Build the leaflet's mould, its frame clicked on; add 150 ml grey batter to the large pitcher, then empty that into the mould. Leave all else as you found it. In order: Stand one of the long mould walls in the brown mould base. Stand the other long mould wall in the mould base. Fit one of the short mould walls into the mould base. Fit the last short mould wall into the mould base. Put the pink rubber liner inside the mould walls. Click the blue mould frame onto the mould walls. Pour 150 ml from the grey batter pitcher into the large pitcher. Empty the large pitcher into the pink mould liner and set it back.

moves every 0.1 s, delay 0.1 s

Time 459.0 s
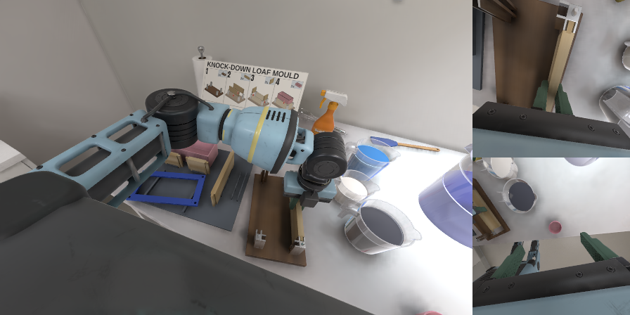C546 R604552257500600501594501467110e624498182 L543615307499600501599501483027e469549323 E520547

hold
hold
hold
L500494500
L500485500
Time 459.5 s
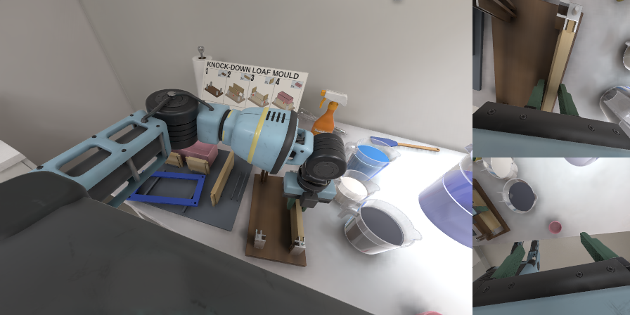C546 R604552257500600501594501467110e624498182 L543614306499600501599501483028e469549323 E520547

L500472500
L498464501500500500503
L490465505
L481473510499501500500e480483506
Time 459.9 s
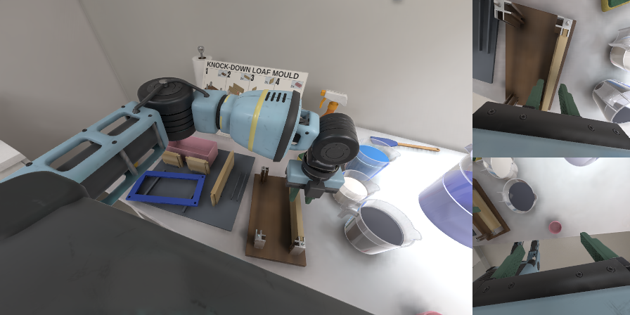C546 R604552257500600501594501467110e624498182 L541601308499600501599501483031e466542324 E520547

L471485517499503500500
L462495523500503500500
L457500525500503500500
L457500525500503500504
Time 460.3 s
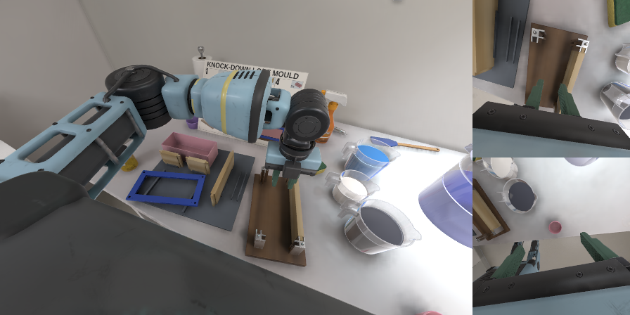C546 R604552257500600501594501467110e624498182 L526597316500600500598500479031e450540328 E520547

L457500524500503501500e456499503
L457501524500503501505e456498500
L458504524500504500500e457501498
L458508524500504500500
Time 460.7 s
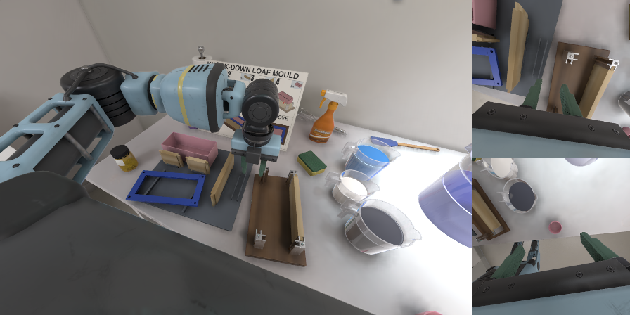C546 R604552257500600501594501467110e624498182 L507597327500600500597500474036e430540328 E520547

L458513523500503501500
L461515521500503501500
L472517515
L484516509500501500500
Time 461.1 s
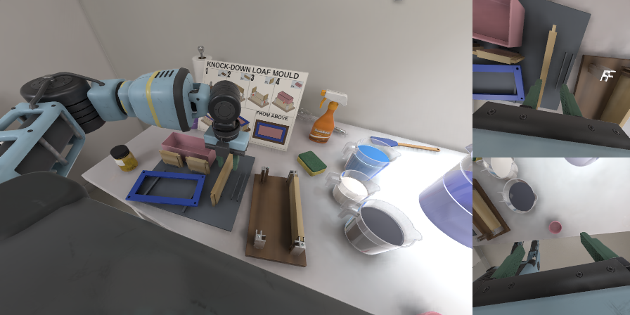C546 R604552257500600501594501467110e624498182 L491603336500600500595500470036e415544325 E520547

L493511504
hold
hold
hold
L501503500
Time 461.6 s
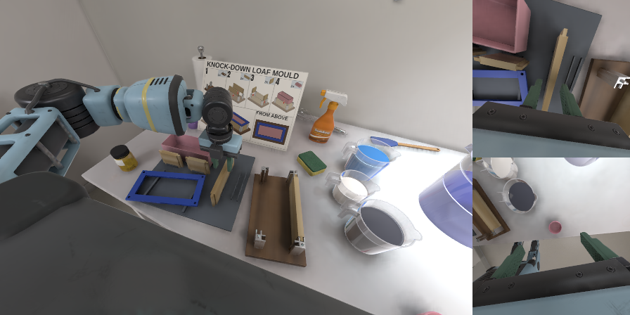C546 R604552257500600501594501467110e624498182 L489606337500600500595500469036e413545325 E520547

L501508501
L500514501
L500517500
L500517500e501505500
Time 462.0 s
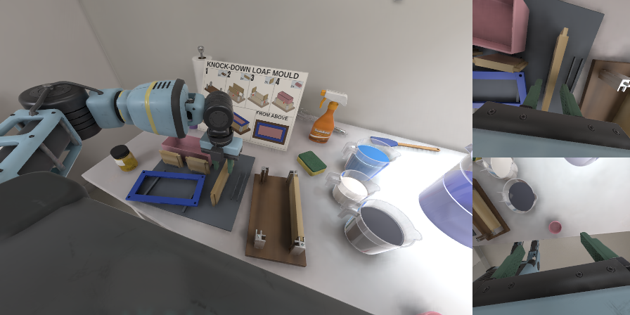C546 R604552257500600501594501467110e624498182 L490611337499600500595501469036e414548325 E520547

L501516500e501504500
L500512500
L500507500
L500503500
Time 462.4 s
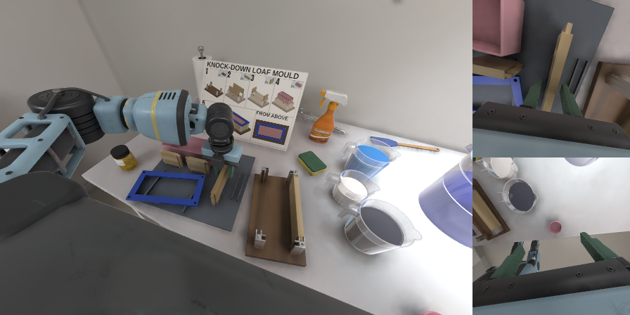C546 R604552257500600501594501467110e624498182 L490617337500600500595500469036e414550325 E520547

hold
hold
L500500500500500500464
hold
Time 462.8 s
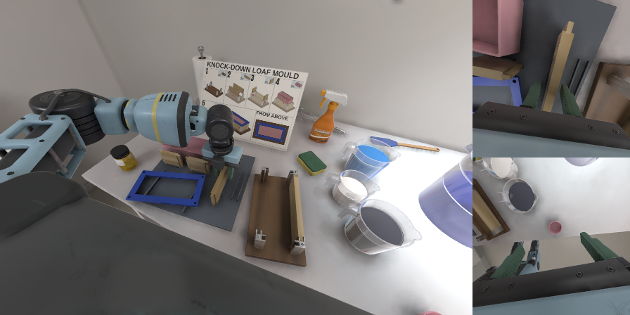C546 R604552257500600501594501467110e624498182 L490617337500600500595500469036e415550325 E520547

hold
hold
hold
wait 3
L500492500
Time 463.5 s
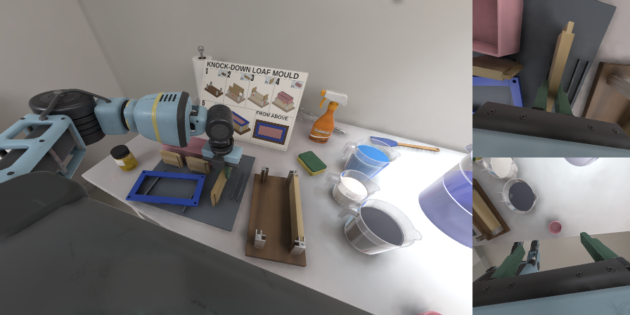C546 R604552257500600501594501467110e624498182 L490617337500600500595500469014e414550325 E520547

L502483498500499500500
L510472491500498500500
L519465482500497500500
L526462476500496500500e521481505
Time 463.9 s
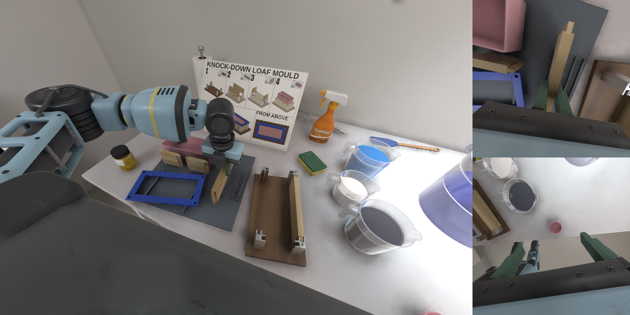C546 R604552257500600501594500467110e624498182 L493608334500600500596500471014e417545326 E520547

L529464473500495500500e526480505
L532471471500495500500e531483505
L534479469500496499500e535488505
L536488468500496499500e538492503
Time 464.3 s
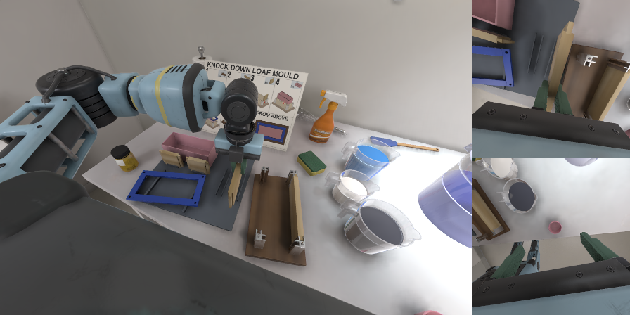C546 R604552257500600501594500467110e624498182 L506595322499600500598501478014e431538328 E520547

L534496469499496500500e539496501
L523503479500497500500
L511509490
L503506497
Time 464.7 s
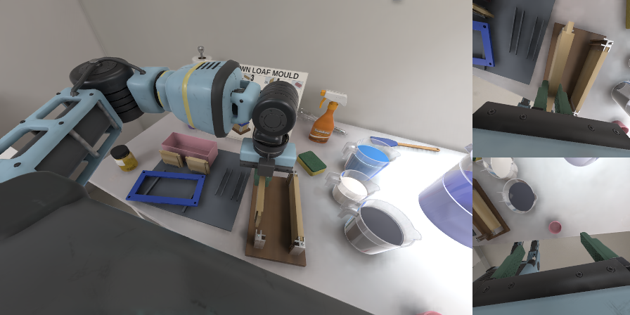C546 R604552257500600501594501467110e623498182 L517594311499600501599501483014e442538328 E520547

L500502500
hold
L500500500
hold
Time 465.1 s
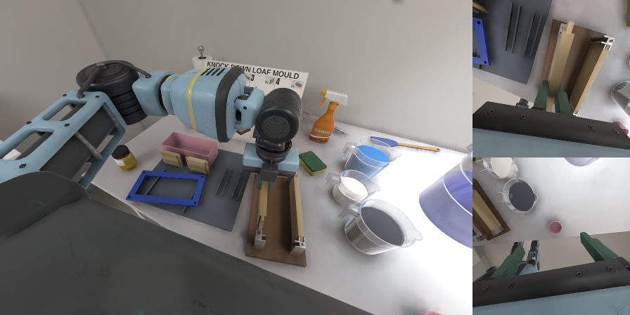C546 R604552257500600501594500467110e624498182 L518595311500600500599500483014e443538328 E520547

L500501500
L500503500
L500505500
L500507500499500500500
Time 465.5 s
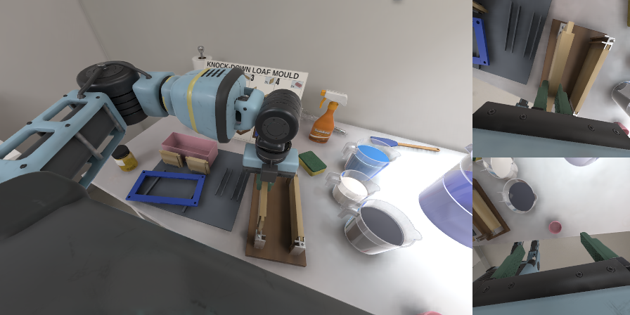C546 R604552257500600501594501467110e624498182 L518596311500600500599500483014e443539328 E520547

L500509500
L500511501
L500516501
L500521500
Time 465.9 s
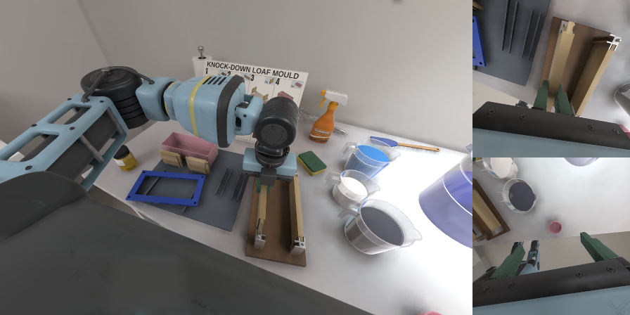C546 R604552257500600501594501467110e624498182 L518601311500600499599500483014e443542329 E520547

L500524500
L500525500
L500521500
L500516500
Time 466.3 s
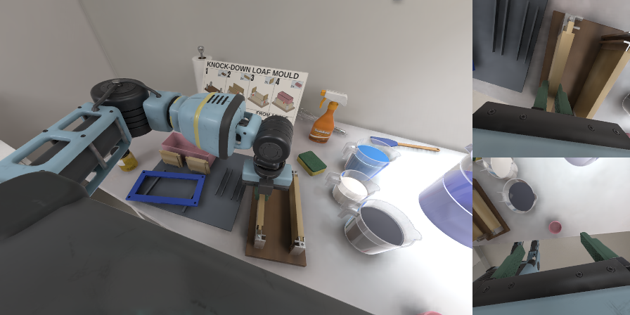C546 R604552257500600501594501467110e624498182 L518611311500600499599500483014e443548329 E520547

L500510500
L500505500
L500502500
hold
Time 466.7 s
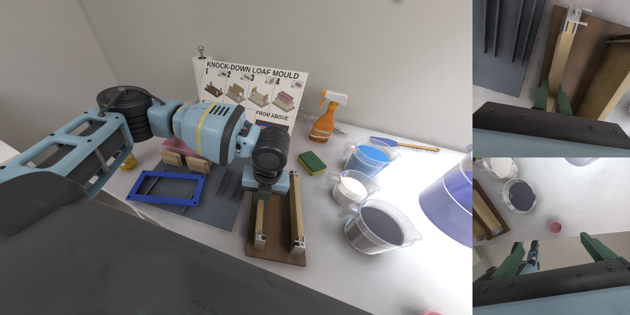C546 R604552257500600501594501467110e624498182 L518615311500600500599500483014e443550329 E520547

hold
L500502500500500500514
hold
hold
L500500500
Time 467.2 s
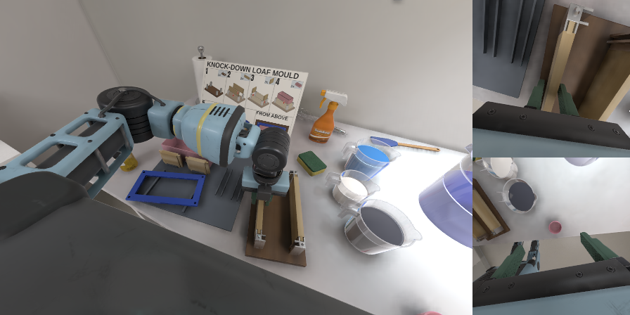C546 R604552257500600501594501467110e624498182 L518615311500600500599500483028e443550328 E520547

hold
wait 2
L500493500e500492500
L500484500
L499471500500501500500
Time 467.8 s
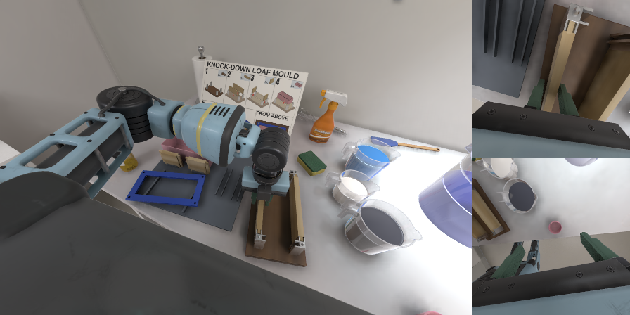C546 R604552257500600501594501467110e624498182 L518613311500600500599500483028e443547329 E520547

L497465501500503500500
L493472506500507500500
L486486510500512500500
L482495513500516500500
